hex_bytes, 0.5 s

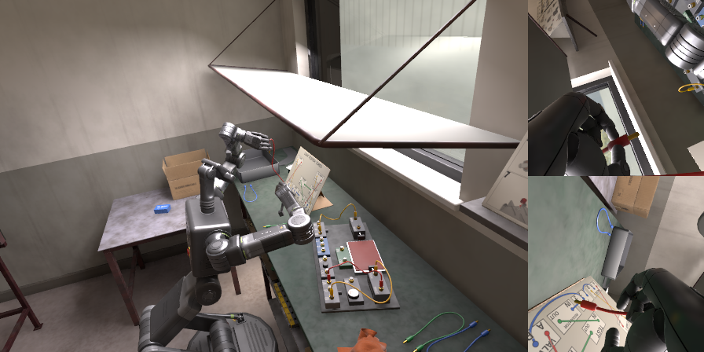R 27 857 1569, 56 47 68, -77 0 64, 14, tips 17 27 107, 17 67 108, 6 44 74, -10 40 66, -22 39 59. L -39 555 1498, 81 44 40, -44 0 90, 1, tips 19 -34 106, 18 -56 109, 6 -45 63, -10 -43 56, -22 -42 51. Base. Camera 1025, -6 42 90, 99 13 0

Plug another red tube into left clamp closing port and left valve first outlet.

800800800800800800DB08008008008008008008008008008008008008008008008587B57B48317F181EFFF800800800800800800800800800800800800800800800800800800
